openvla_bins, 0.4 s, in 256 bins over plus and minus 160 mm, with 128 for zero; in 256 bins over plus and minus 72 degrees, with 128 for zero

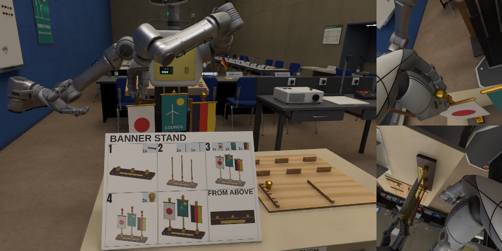R -443 -110 1027, 95 -28 -17, 33 84 44, 104, tips 9 -10 133, 25 112 135, 7 113 135, -11 113 131. L -177 -111 978, -3 95 31, 53 27 -80, 15, tips 16 -37 133, 24 -67 135, 5 -69 135, -11 -63 132. Base. Camera 509, 2 -95 -31

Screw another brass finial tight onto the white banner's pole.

128 128 128 128 128 128 255 128 128 128 128 128 128 128 128 128 128 128 128 127 128 127 127 190 149 1 126 135 131 129 123 130 129 125 129 128 128 128 128 128 128
